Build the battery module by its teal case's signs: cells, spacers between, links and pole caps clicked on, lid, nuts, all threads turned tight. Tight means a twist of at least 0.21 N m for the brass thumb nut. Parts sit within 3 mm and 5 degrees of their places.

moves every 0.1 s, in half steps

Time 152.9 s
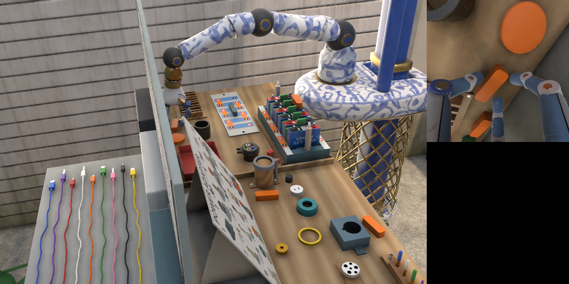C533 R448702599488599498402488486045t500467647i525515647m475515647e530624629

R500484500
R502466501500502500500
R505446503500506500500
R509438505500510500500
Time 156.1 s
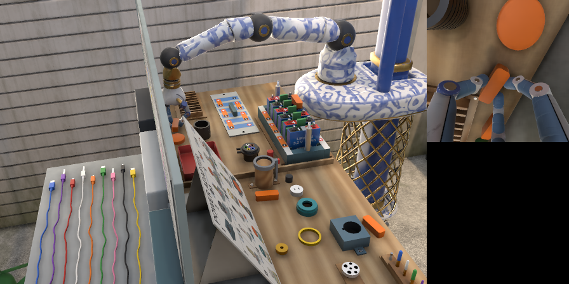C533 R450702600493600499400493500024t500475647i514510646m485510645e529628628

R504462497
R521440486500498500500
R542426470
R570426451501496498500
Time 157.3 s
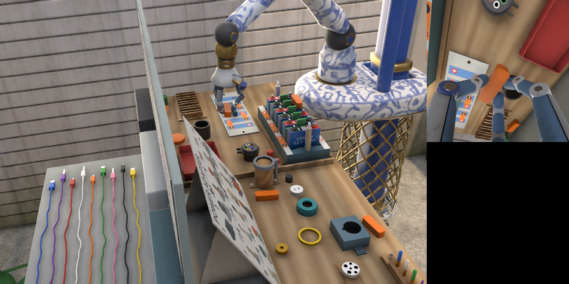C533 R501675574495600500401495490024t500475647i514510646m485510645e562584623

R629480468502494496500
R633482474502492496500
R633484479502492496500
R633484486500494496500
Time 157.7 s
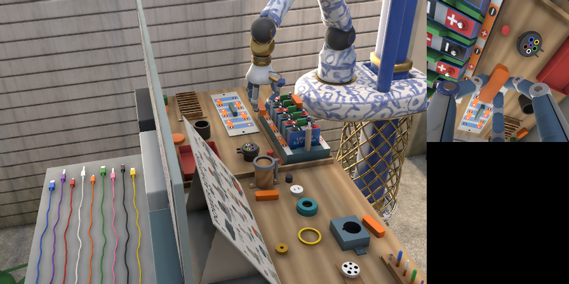C533 R528671568495600500401496485024t500475647i514510646m485510646e577575625

R633486492500494496500
R627492498501494498500
R616498502502494496500
R587504502
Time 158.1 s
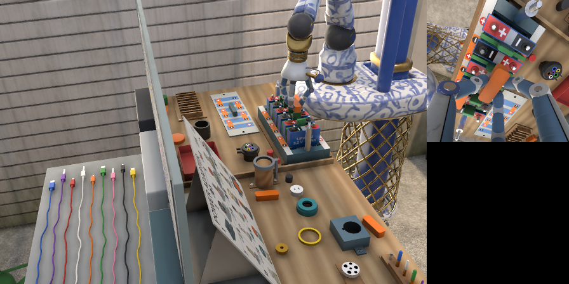C533 R555669567496600500402497481024t500475647i514510646m485510646e590569631

R554510501
R525510499501498498500
hold
hold
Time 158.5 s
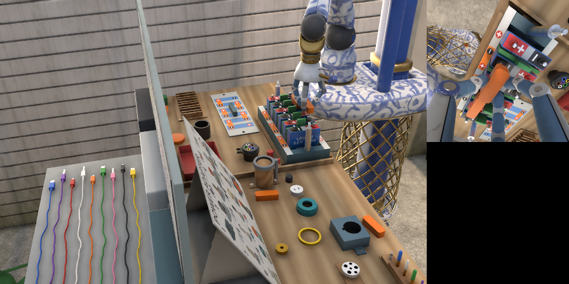C533 R562671568497600501402497480024t500475647i514510646m485509646e592568631

hold
R500500500
R500504500
R498508499
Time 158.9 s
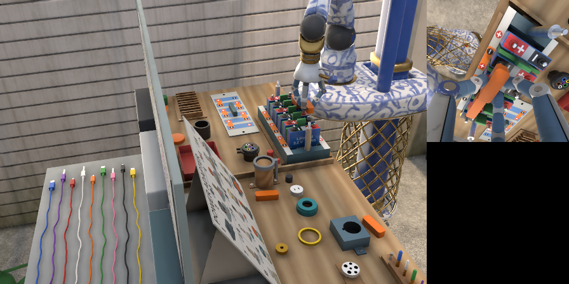C533 R562671567497600501402498480024t500475647i514510646m485509646e592568631

R498510499503498499500
R498510499
R498508499
R498508499502500501500
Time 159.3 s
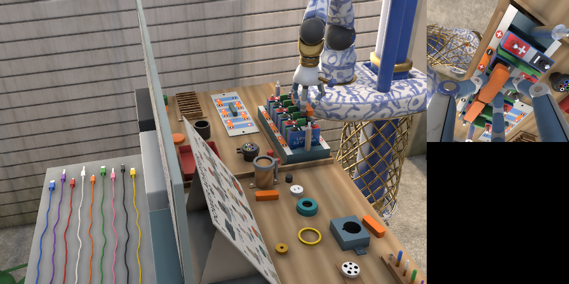C533 R562673567498600502402498479024t500475647i514510646m485509646e590569630

R500508500
R500510500
R500510500
R500510500
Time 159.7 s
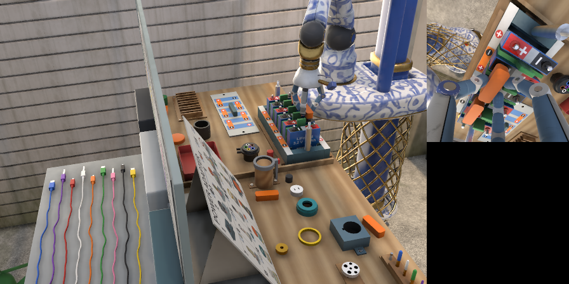C533 R562676567497600503402498479024t500475647i514510646m485509646e590570628

R500508500
R499508502
R500510500
R500508500
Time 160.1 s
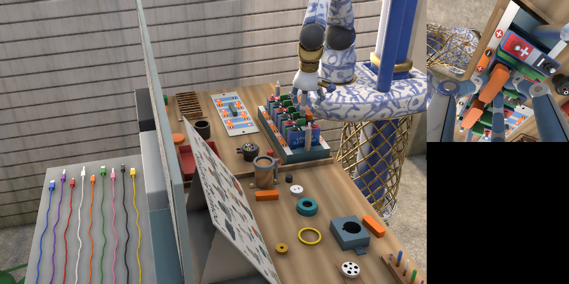C533 R562678567497600503402498479023t500475647i514510646m485510646e589570627

hold
R500500500
hold
R500500500
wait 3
Rt500503499i499497499m501498499
R500498500t500501500i500499500m500499500
Rt500499500i501500500m499500500
R502494501t500498500i502501500m498501500
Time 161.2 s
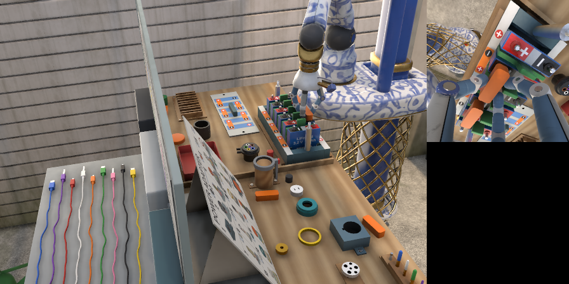C533 R562677567498600503402498479025t500474647i515510646m484510646e589570628

R502484501t500498500i502501500m498501500
R502474501t500497500i503501500m497501500
R510476503498500499500i503501500m497502500
R520486508497500496500t500500499i505502500m495502500
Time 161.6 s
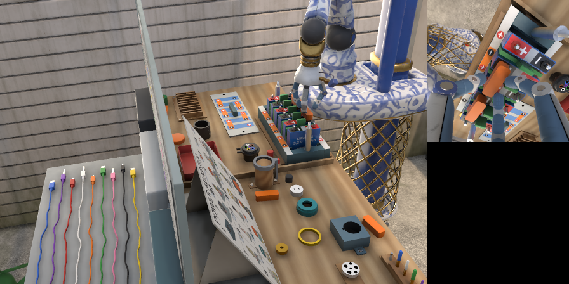C533 R563673568498600502402498479032t500471647i517511646m481512646e591569630

R523496507496500495500t500502499i505502500
R520502506t500502500
R511512506i503501500m498501500
R504518502
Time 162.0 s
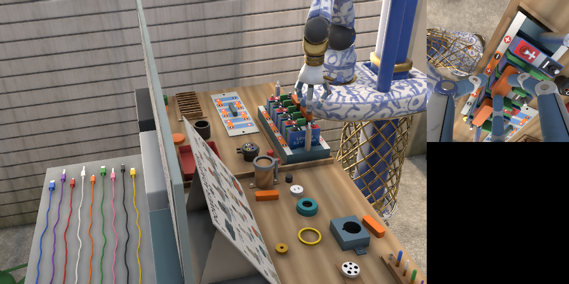C533 R567674569500600500402500479036t500473647i522513646m478513646e593568632

R500520500
R500524500m499501501
R502524501i502501502
Rm499502503
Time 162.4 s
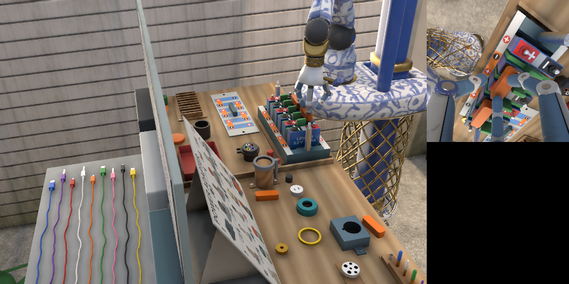C533 R566675569499600499402498479036t500473647i522512645m477512645e592568631

hold
Ri502502503
R502518501m499502504
R502504501i503502504
R497488501t500503500i501501503m499501503
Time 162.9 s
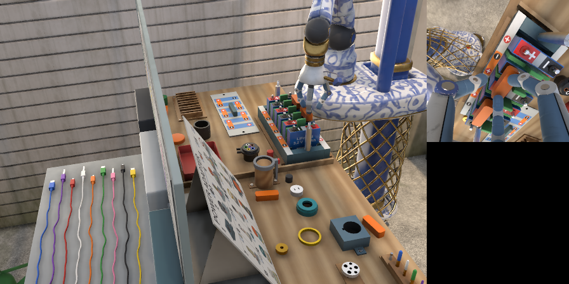C533 R567674569499600500402499479036t500473647i522514647m478513647e593568632

R483474507t500506500i497498501m504498501
R464466517497500501500i493496499m507495499
R434476531498500504500t500506500i493495499
R406490542499500506500t500506500i494496499m506496499
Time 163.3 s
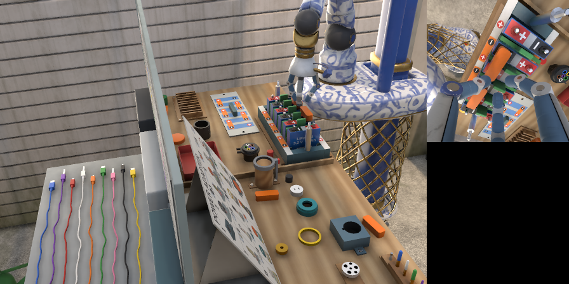C533 R556669573498600499402498479023t500480647i517510647m483510647e593567635

R392502548500500509500t500506500i494496500m505497500
R387508552498500512500t500506500i495497500m505497500
R385512553498502512500t500506500i495497500m505497500
R384516555498502512500t500506499i494497499m505497499
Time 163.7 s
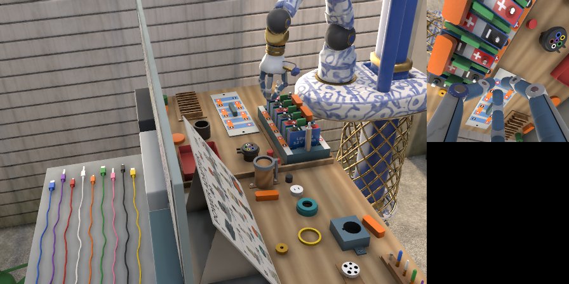C533 R532671584491600498403491480010t500487647i512507647m489506647e588568636

R385518553498500512500t500506500i494497500m505497500
R385518553498500512500t500505500i495497500m505497500
R385520553498502512500t500505500i495497500m505497500
R385522553498502512500t500502499i497498498m503498498
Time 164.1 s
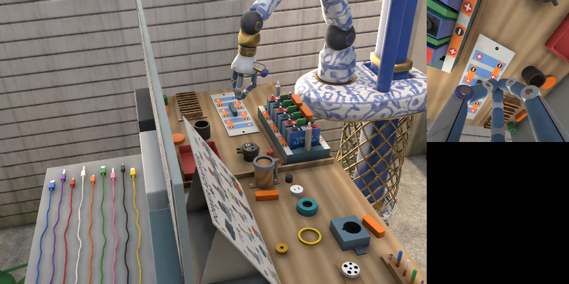C533 R508675595483599496403483480000t500492647i507504648m493504648e578571636

R387522554498500512500t500505498i493496497m506497497
R387522552498500512500i493496496m506496496
R386524551498500512500t500505498
R386524551498502512500
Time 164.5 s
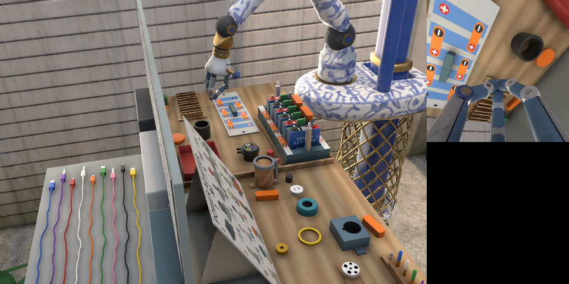C533 R484679606476597495405475481000t500493647i506504647m493504647e565577637

R386524551498502512500
R386522551498500512500
R386522551498500512500
R386522551498502512500
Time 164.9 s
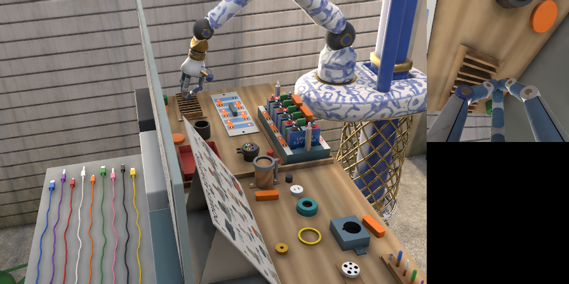C533 R460684617469595494407468482000t500493647i506504647m493504647e551587640

R392522548498502512500
R404520542496500512500
R428514530497500510500
R451510520498500508500
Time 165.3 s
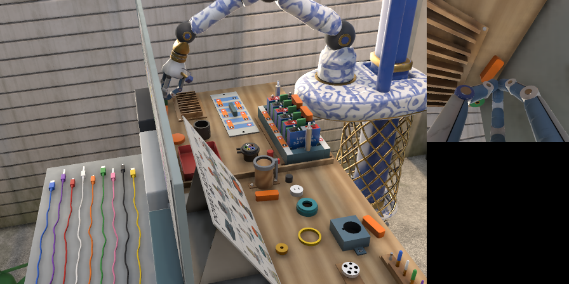C533 R441687625463593493409463483000t500493647i506504647m493504647e539599644

R476506508
hold
hold
R501498498t500504498i494497497m506497497
